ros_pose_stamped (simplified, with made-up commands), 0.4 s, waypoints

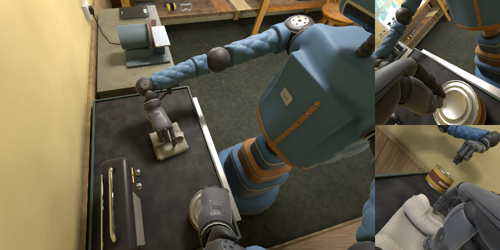R 610 -33 36, -5 38 -92, -21 90 38, 34, tips 17 12 123, 27 81 125, 6 44 73, -13 41 66. L 538 262 157, 0 1 -100, 34 94 0, 0, tips 13 -42 122, 24 -50 125, 6 -44 69, -13 -41 61. Camera 644 303 670, -17 -51 -84, -97 25 4
right_pose: {position: {x: 0.6104, y: -0.0334, z: 0.0360}, orientation: {x: 0.107, y: -0.975, z: -0.194, w: 0.005}}
right_gripper: {position: 0.0339}
right_thumb: {thumb_x: 0.0171, thumb_y: 0.0118, thumb_z: 0.1234}
right_index: {index_x: 0.0266, index_y: 0.0808, index_z: 0.1249}
right_middle: {middle_x: 0.0056, middle_y: 0.0436, middle_z: 0.0732}
right_ring: {ring_x: -0.0132, ring_y: 0.0411, ring_z: 0.0658}
left_pose: {position: {x: 0.5384, y: 0.2618, z: 0.1572}, orientation: {x: -0.174, y: -0.985, z: -0.002, w: 0.001}}
left_gripper: {position: 0.0000}
left_thumb: {thumb_x: 0.0134, thumb_y: -0.0415, thumb_z: 0.1220}
left_index: {index_x: 0.0237, index_y: -0.0498, index_z: 0.1247}
left_middle: {middle_x: 0.0056, middle_y: -0.0438, middle_z: 0.0689}
left_ring: {ring_x: -0.0133, ring_y: -0.0411, ring_z: 0.0614}

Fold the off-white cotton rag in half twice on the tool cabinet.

right_pose: {position: {x: 0.6123, y: -0.0358, z: 0.0360}, orientation: {x: 0.108, y: -0.976, z: -0.189, w: 0.002}}
right_gripper: {position: 0.0330}
right_thumb: {thumb_x: 0.0168, thumb_y: 0.0123, thumb_z: 0.1238}
right_index: {index_x: 0.0266, index_y: 0.0798, index_z: 0.1249}
right_middle: {middle_x: 0.0056, middle_y: 0.0438, middle_z: 0.0753}
right_ring: {ring_x: -0.0132, ring_y: 0.0399, ring_z: 0.0670}
left_pose: {position: {x: 0.5385, y: 0.2619, z: 0.1572}, orientation: {x: -0.174, y: -0.985, z: -0.002, w: 0.001}}
left_thumb: {thumb_x: 0.0154, thumb_y: -0.0434, thumb_z: 0.1214}
left_index: {index_x: 0.0237, index_y: -0.0486, index_z: 0.1244}
left_middle: {middle_x: 0.0056, middle_y: -0.0440, middle_z: 0.0696}
left_ring: {ring_x: -0.0133, ring_y: -0.0414, ring_z: 0.0618}
